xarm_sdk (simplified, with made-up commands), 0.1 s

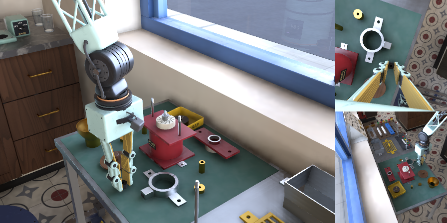R 396 -649 32, 0 0 -100, -99 -17 0, 22. Base. Camera 68 -1357 677, 49 72 -49, 82 -57 -2
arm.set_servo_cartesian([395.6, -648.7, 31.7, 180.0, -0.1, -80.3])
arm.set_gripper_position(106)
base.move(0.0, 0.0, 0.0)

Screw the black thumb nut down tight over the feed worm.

arm.set_servo_cartesian([407.2, -643.8, 65.7, 180.0, -0.1, -77.3])
arm.set_gripper_position(0)
base.move(0.1, -0.1, 0.0)
